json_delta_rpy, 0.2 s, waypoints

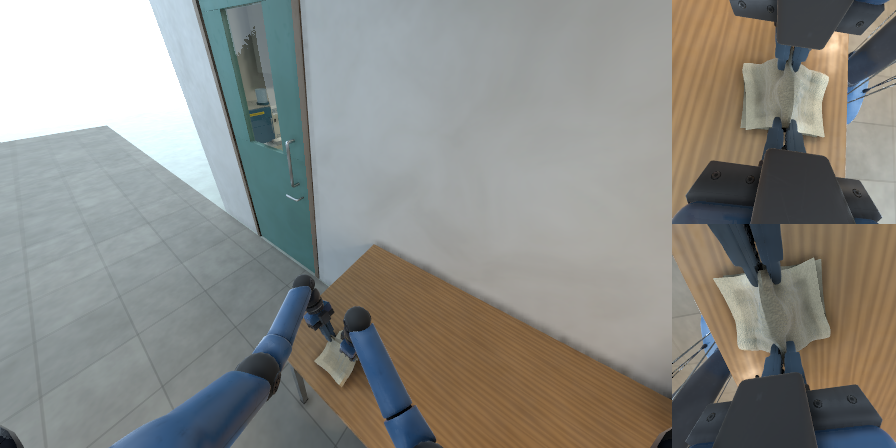R 449 -58 79, 0 1 -100, 77 -63 -1, 8. L 513 22 77, -38 -41 -83, -73 69 0, 8. Base. Head 0 38. Camera 116 0 907, 79 0 -61, 0 -100 0

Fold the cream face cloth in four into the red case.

{"right": {"position": {"x": 0.2, "y": 0.0, "z": 18.7}, "rotation": {"roll": -0.1, "pitch": 0.0, "yaw": 0.1}, "grip": 0.05}, "left": {"position": {"x": 0.2, "y": 0.0, "z": 17.7}, "grip": 0.05}, "base": {"forward": 0.1, "left": -0.1, "turn_left": 0.0}, "head": {"pan": -0.1, "tilt": 0.0}}
